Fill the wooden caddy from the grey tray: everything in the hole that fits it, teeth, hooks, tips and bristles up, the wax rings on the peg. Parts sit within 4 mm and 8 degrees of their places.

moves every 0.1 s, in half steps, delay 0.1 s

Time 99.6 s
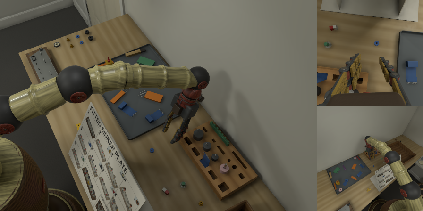C553 R507767416469592475437500578049e432672400

hold
hold
B500501500
Re509520502 B498507500
B495519500
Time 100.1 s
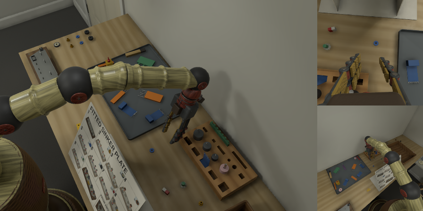C553 R507768417469592475438500579049e433673400

B491532500
B487543500
B485551500
B485554500
B486551500
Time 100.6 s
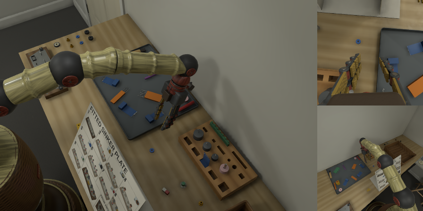C553 R497767435469592475438500579049e424673416

B487544500
B490535500
B494522500
hold
R499498494
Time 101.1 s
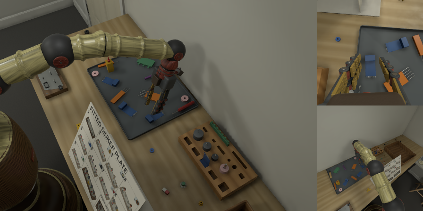C553 R488767451469592475438500578049e414673434

hold
hold
hold
R496512501
R497528497
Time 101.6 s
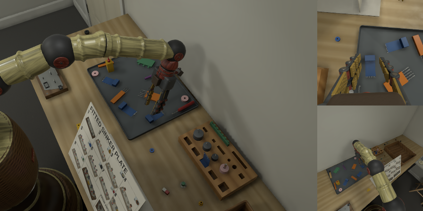C553 R488768451469592475438500579049e414673435

R497536497
R498528499
R496516499
R496504499
hold
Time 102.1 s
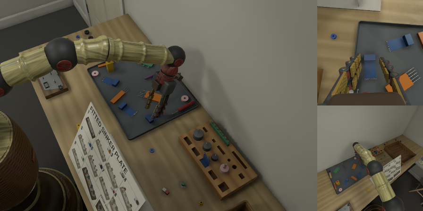C553 R488775451468592475438500579049e415677435

hold
R499504496
R499510496500502498500
R499518496
R499520496
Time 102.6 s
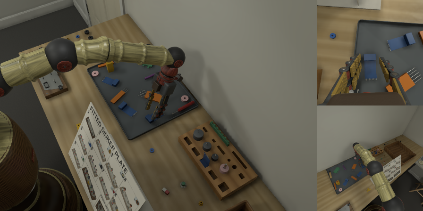C553 R488777451469592475439501579049e415677435

R497524497
R497522497
R497518497
R497510497500500500500
R497504497
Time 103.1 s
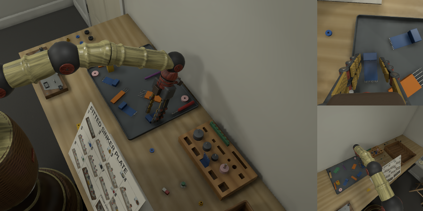C553 R488783450469592475439501579049e416681435

hold
R498496499500500500477
hold
hold
hold
hold
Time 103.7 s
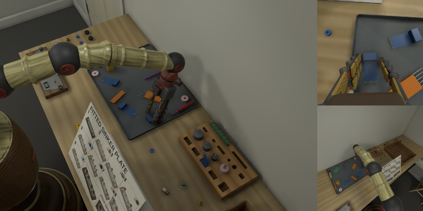C553 R488784450469592475439501579046e416682435

hold
hold
hold
hold
hold
R497490497500494502500
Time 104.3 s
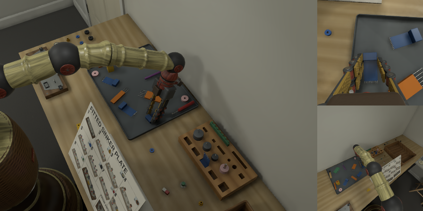C553 R488784450469592475439501579037e416682435

R497482497501484504500
R499478496502462510500
R497478497504440516500
R498484499503422522500
R498488499502412528500
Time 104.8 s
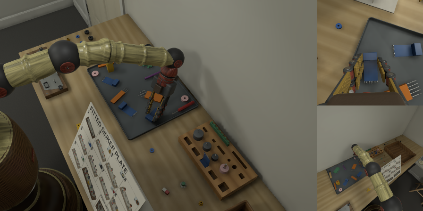C553 R488780450470590467417493556037e416682437

R497492497501410533500
R497492497502412534500
R497492497501412539500
R497492497499414541500
R498494499498414544500
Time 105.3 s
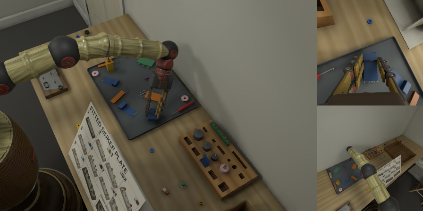C553 R488779450478582447408464482037e413684445

R498494499496416546500
R496494499495418548500
R498496499491420551500
R498496499490420554500
R498498499488422556500
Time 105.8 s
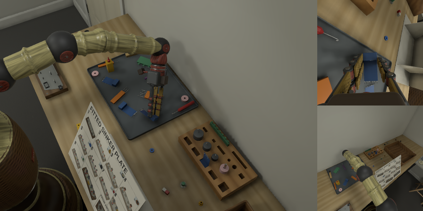C553 R488779450491572431465433435037e410684451

R498496499487424558500
R498498500485426559500
R498498499481428560500
R498498499480430562500
R500498498478432563500
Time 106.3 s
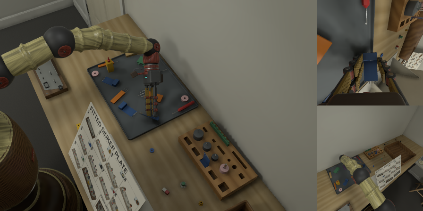C553 R488779451506560420546427449037e407684457

R500498498476434563500
R500498498472436564500
R500498498468438565500
R500500498466442565500
R498500499467446561500
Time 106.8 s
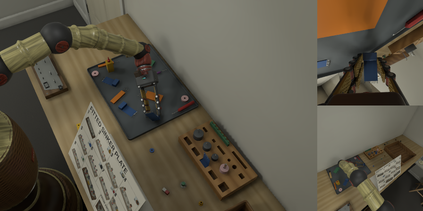C553 R489780451523547415593464505037e404683461

R498498499473456550500
R500496498481470533500
R500494498490486517500
hold
R497498497
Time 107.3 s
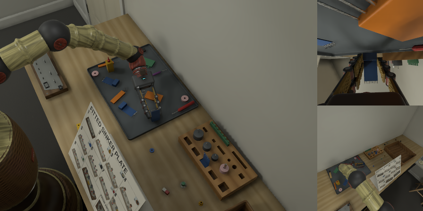C553 R489780451533540414594499535037e402682463

hold
hold
R497502497
R499510496
R499514496
